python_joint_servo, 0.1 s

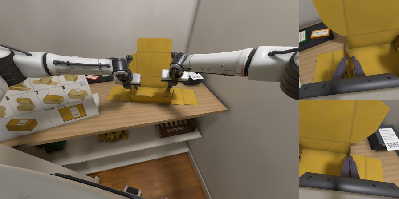R joints 104 1 -122 63 -93 49 -118, 681 4 905, 55 7 -83, 13 -99 0, 2. L joints 99 43 -109 99 60 -63 76, 618 229 898, 57 8 -82, 13 -99 0, 28. Torso joints 324. Base. Head 13 45. Camera 147 18 1295, 69 16 -71, 22 -98 0
right.servo_j([1.815, 0.020, -2.126, 1.099, -1.623, 0.863, -2.067])
right.gripper.move(0.002)
left.servo_j([1.729, 0.743, -1.908, 1.734, 1.040, -1.098, 1.319])
left.gripper.move(0.028)
torso.move(0.324)
base.move(0.000, 0.000, 0.000)
head.move(0.223, 0.788)

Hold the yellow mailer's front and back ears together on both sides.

right.servo_j([1.792, 0.013, -2.121, 1.072, -1.601, 0.867, -2.102])
right.gripper.move(0.001)
left.servo_j([1.727, 0.740, -1.907, 1.725, 1.047, -1.095, 1.312])
left.gripper.move(0.026)
